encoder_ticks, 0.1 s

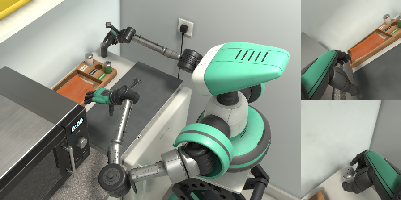R joints 70 23 -32 39 13 -51 85, 793 -370 924, 54 27 -80, 44 -90 0, 34, tips 15 13 125, 15 81 126, 6 44 74, -10 40 66, -21 39 59. L joints 73 41 -64 121 32 -85 64, 530 72 1006, 24 -2 -97, -97 7 -24, 92, tips 15 7 125, 21 -100 125, 4 -100 125, -13 -101 122, -27 -99 105. Torso joints 248. Base. Camera -111 995 2211, 29 -63 -72, -89 -46 5
2843,2305,1688,2496,2195,1467,3015,34,15,13,125,15,81,126,6,44,74,-10,40,66,-21,39,59,2878,2516,1316,3420,2415,1076,2780,92,15,7,125,21,-100,125,4,-100,125,-13,-101,122,-27,-99,105,248,0,0,2048

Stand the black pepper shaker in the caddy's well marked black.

2842,2301,1687,2483,2191,1479,3017,29,15,17,125,15,76,126,6,44,74,-10,40,66,-21,39,59,2878,2517,1316,3420,2415,1076,2780,92,15,6,124,21,-100,125,4,-101,125,-12,-101,122,-28,-100,104,248,0,0,2048
